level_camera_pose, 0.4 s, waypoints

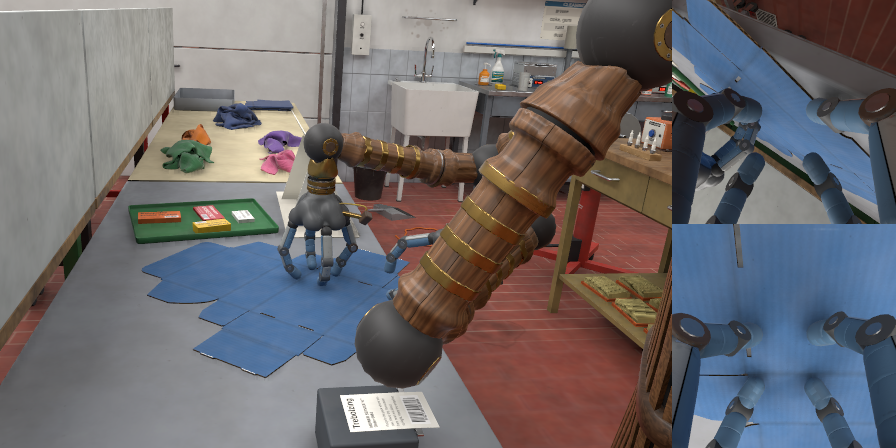R -12 537 1246, 0 100 0, -96 0 -28, 66, tips 0 -41 179, 42 0 179, 0 44 179, -42 0 179. L 162 504 1111, -69 62 39, 54 79 -30, 65, tips 0 42 179, 41 0 179, 0 -42 179, -42 0 179. Base. Camera 558, 2 33 95, 100 -6 0
R497634562500600500404500472066t500500500i500500500m500500500r500500500 L540626528431562539554579470065t500500500i500500500m500500500r500500500 B500500500

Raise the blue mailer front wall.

R498638562500600500404500472093t500484504i511501503m500510503r490500503 L537629529431562538554579470065t500499500
